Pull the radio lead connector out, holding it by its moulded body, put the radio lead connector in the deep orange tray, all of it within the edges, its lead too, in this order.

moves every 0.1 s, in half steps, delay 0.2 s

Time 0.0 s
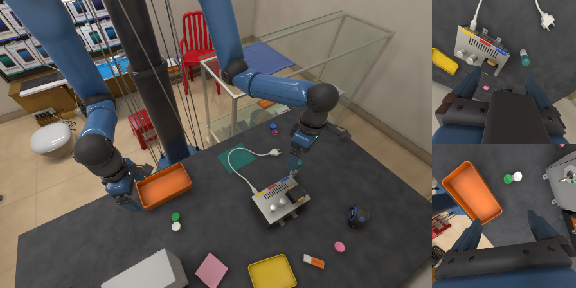C553 R433646314508600498513497401094e395610384 L563643341501599487568509573094e513603408

hold
B496498497
B486493488
B474487478
L490492506 B463483469
B457480464
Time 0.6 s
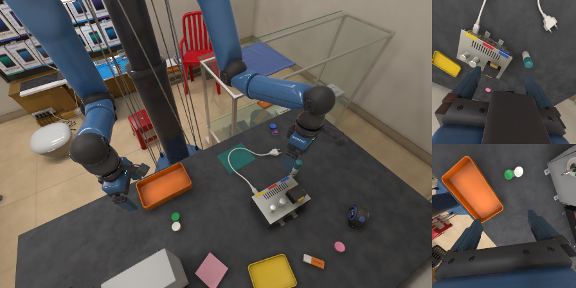C553 R428646316507600498511497401094e392610387 L559644339500599488570509571094e510603409

B456479463
B461481467
B469486473
B481492483
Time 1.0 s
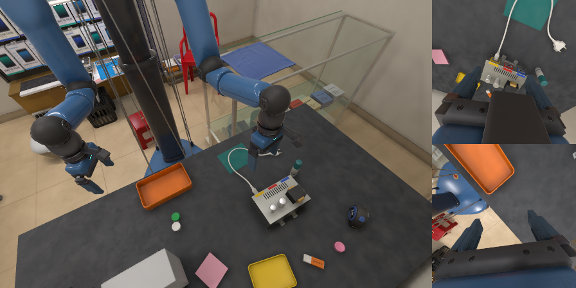C553 R398646331508600496500496400094e373610403 L530642340500599487577508563094e492603413

hold
hold
hold
hold
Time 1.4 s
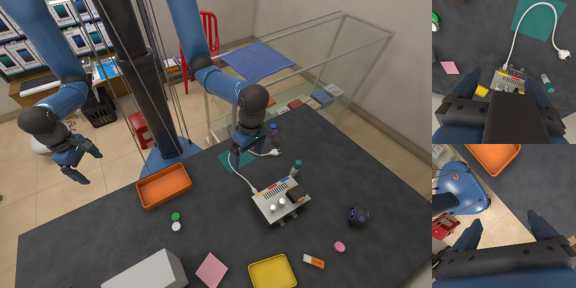C553 R389646337508600496496496400094e364610412 L521642341499599487580509560094e484603416

hold
hold
hold
hold
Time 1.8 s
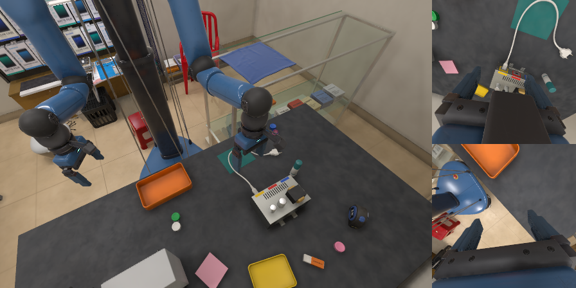C553 R389646336508600496496496400094e364610412 L521642340499599487580509560094e484603415

hold
R502500498
L500500500500498500500
L498498502500488500500
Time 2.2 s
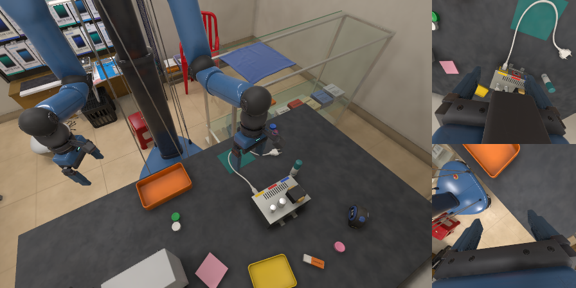C553 R389646336507600496496497400094e364610412 L521643340499599488579509560094e484603415

L500500500498474502495
L502504498498456504500
L504508497497440506490
L507512495495426507500
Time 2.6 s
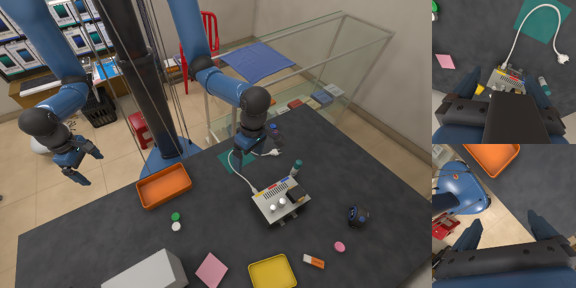C553 R389646336508600496496496400094e364610412 L521643340500599486570510571094e483603416

L507514495493418509487
L506512497493414509500
L504514497493414509495
L504516497491414511500
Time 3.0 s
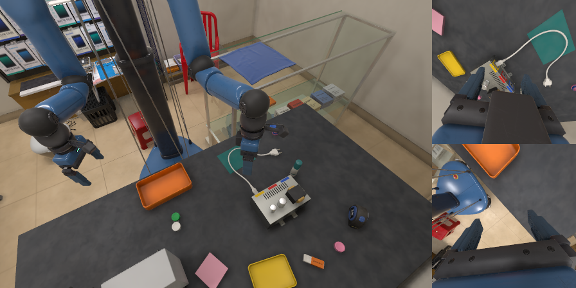C553 R389646336507600496496497400094e364610412 L523646339502599483519516597079e483603417

L505518495491416511496
L507518495488416513500
L507520495488416515495
R500500500 L507522495488414515500
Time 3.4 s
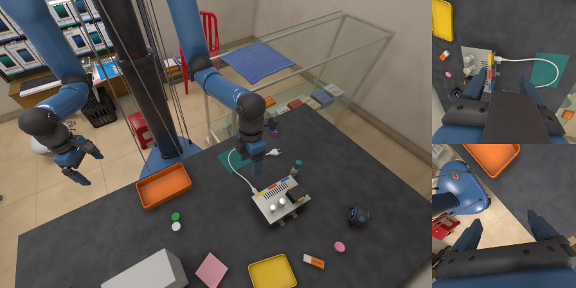C553 R389646336508600496496496400094e364610412 L524650338507597478448522583070e481605420

L505524495488416515495
L504524497486416516500
L505524495484416516495
L505526495484418518500
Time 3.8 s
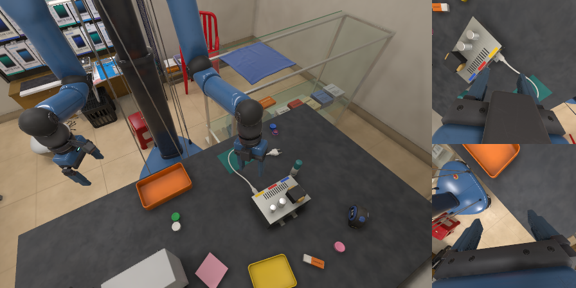C553 R389646336508600496496497400094e364610412 L525655337511596475410520539060e480605421

L505528495484420518496
L507530495486428516500
L504530497488442515500
L502522496491460509500
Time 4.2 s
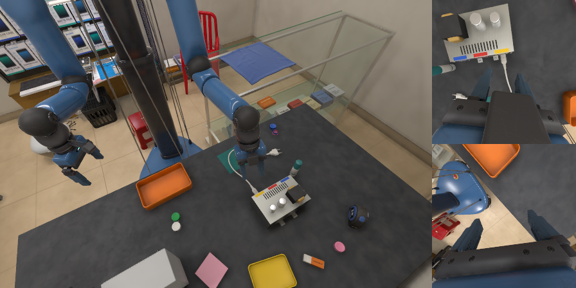C553 R389646336508600496496496400094e364610412 L527662335515595471404507472051e479606422

L502514498493478505500
L500506500498490504500
L500500500
hold
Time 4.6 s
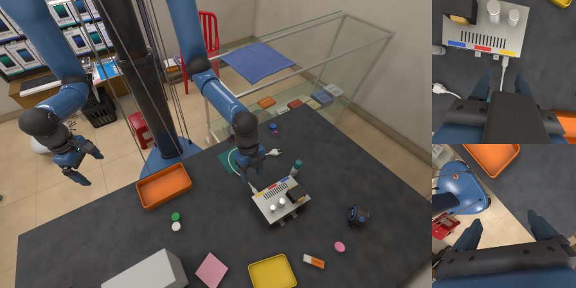C553 R389646336508600496496497400094e364610412 L527665335516594470412500452051e479606423

hold
L503510494500500498497
L505524489500500498491
L508542483500502500500
L511552477498502500487
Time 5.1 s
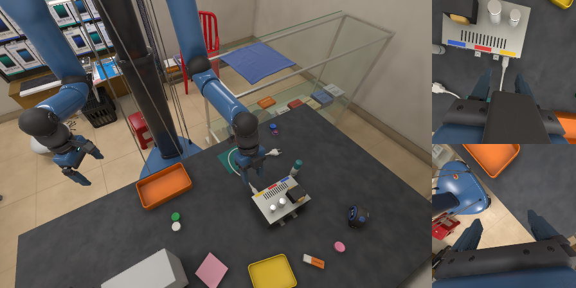C553 R389646336508600496496496400094e364610412 L527667334517594470412500452051e480605421

L511550479
L508542483500500500500
L505530489
L503516494
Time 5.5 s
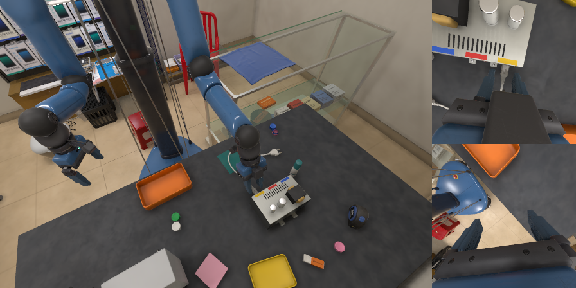C553 R389646336508600496496496400094e364610412 L530678329516594470412500453038e483602415

hold
L500500500500500500497
L500500502500500500462
hold
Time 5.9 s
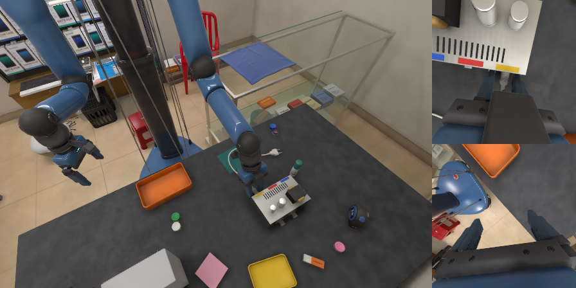C553 R389646336508600496496497400094e364610412 L530681328516594470412500453038e484601413

hold
hold
hold
hold
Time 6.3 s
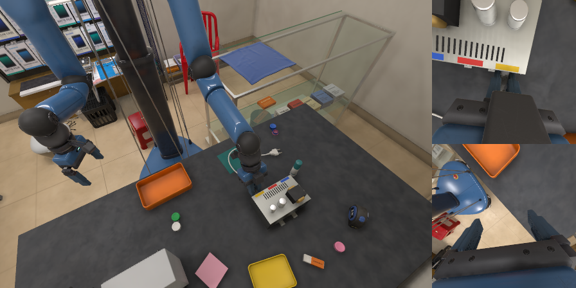C553 R389646336508600496496497400094e364610412 L530681328516594470412500453016e484602413

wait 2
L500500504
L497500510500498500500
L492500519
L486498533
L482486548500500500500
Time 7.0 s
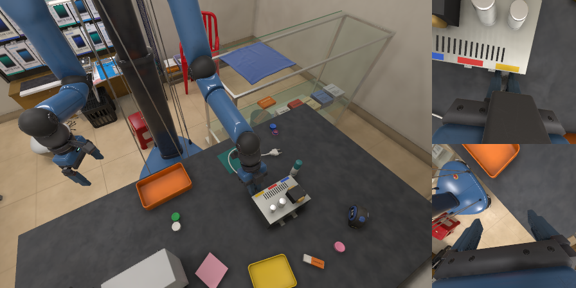C553 R389646336507600496496497400094e364610412 L530681328517594469412500453016e483602414

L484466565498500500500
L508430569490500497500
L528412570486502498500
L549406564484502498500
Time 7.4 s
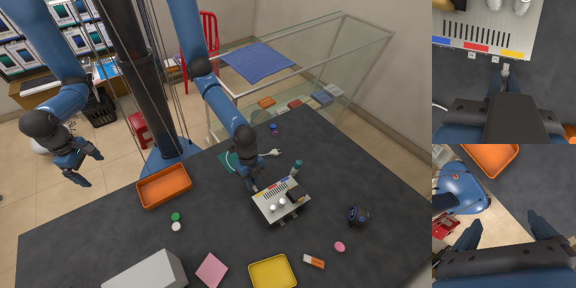C553 R389646336507600497496497400094e364610412 L528678336517593468412500452016e479606423

L563404558484502496500
L570402553484502496500
L570398551484502496500
L571394549484502496500
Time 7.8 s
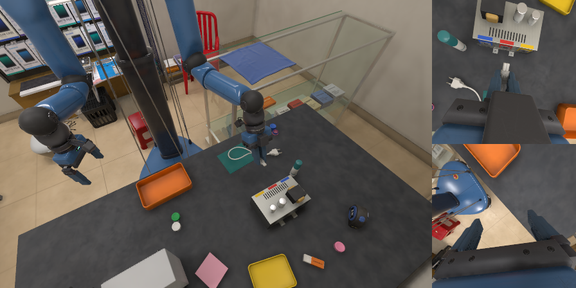C553 R389646336508600496496497400094e364610412 L539655352519588456411496454016e475609438

L571392547482502496500
L571390543482502496500
L568388536484502496500
L563384530484502496500
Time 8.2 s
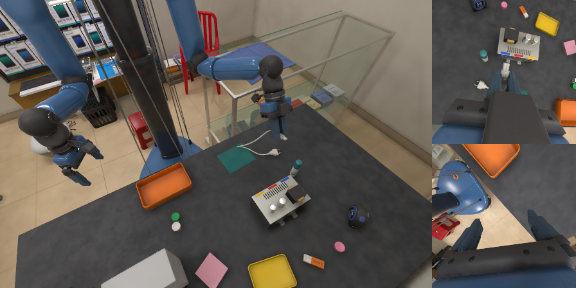C553 R389646336508600496496496400094e364610412 L554632363520581445410492456016e481609438

L555380525482504496500
L544376521480504498500
L534374516480502498500
L521384511484502496500
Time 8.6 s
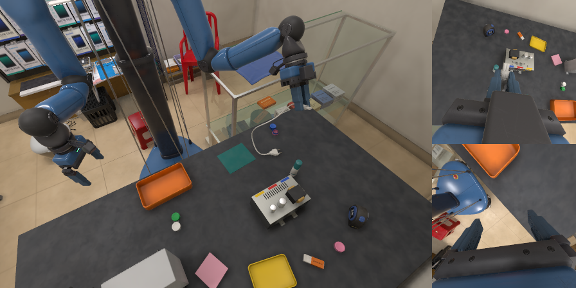C553 R389646336508600496496497400094e364610412 L568606369521572434409489459016e495605435

L509402505490500497500
L502430500494500499500
L500458498
L500482498
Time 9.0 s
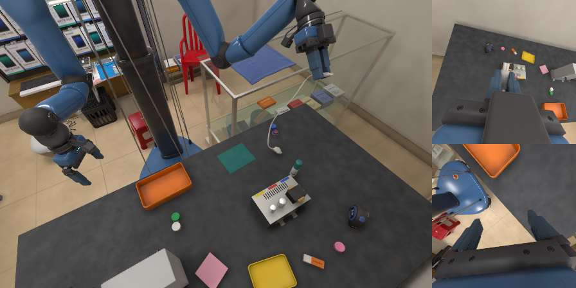C553 R389646336508600496496496400094e364610412 L572584371522565427409487461016e504601434

hold
hold
hold
hold
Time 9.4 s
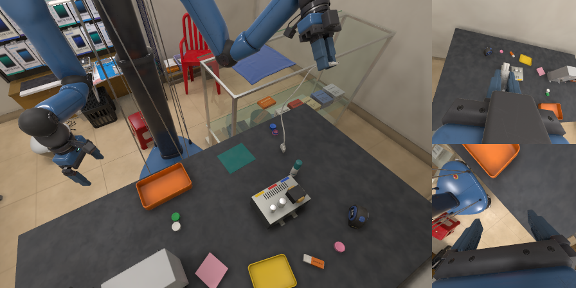C553 R389646336508600496496497400094e364610412 L572578371522564426409487462016e507599433

hold
hold
hold
hold
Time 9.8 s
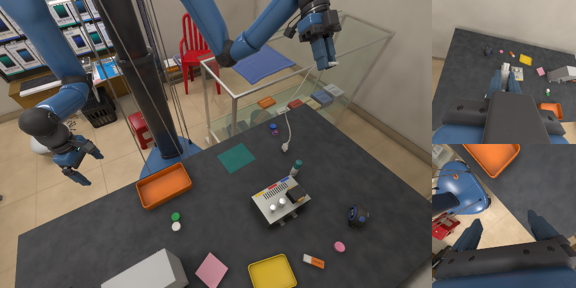C553 R389646336508600496496496400094e364610412 L572578371522564426409487462016e507599433

hold
hold
hold
hold
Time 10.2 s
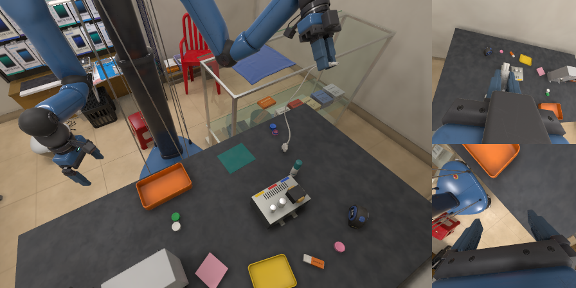C553 R389646336508600496496496400094e364610412 L572578371522564426409487462016e507599433

hold
hold
hold
hold
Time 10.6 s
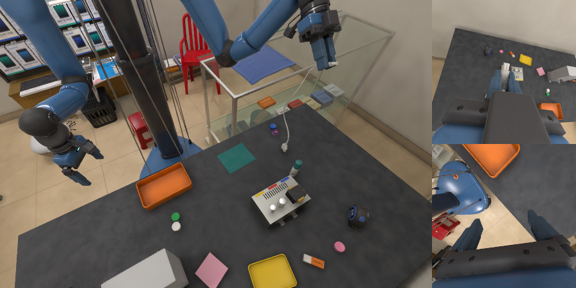C553 R389646336508600496496497400094e364610412 L572578371522564426409487462016e507599433

hold
hold
hold
hold
